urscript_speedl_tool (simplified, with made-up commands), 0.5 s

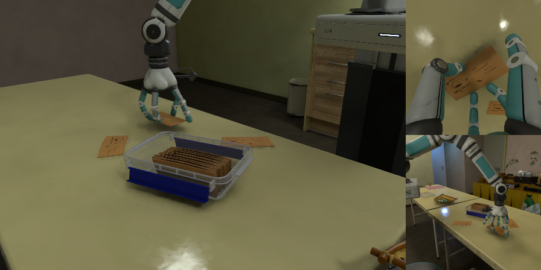R -133 314 937, 1 100 0, -74 0 -67, 60, tips 0 -38 146, 92 -30 144, 21 31 146, -21 32 146, -89 -29 145. Camera 357, -1 38 92, 100 3 0

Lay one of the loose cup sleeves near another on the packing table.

speedl(in_tool([-0.009, 0.001, 0.047, -0.01, 0.01, 0.03]), a=5)
rq_move(183)
set_thumb([0.000, 0.005, -0.002])
set_index([0.000, 0.000, 0.000])
set_middle([-0.002, -0.004, -0.001])
set_ring([0.003, -0.005, -0.002])
set_little([0.000, 0.000, 0.000])
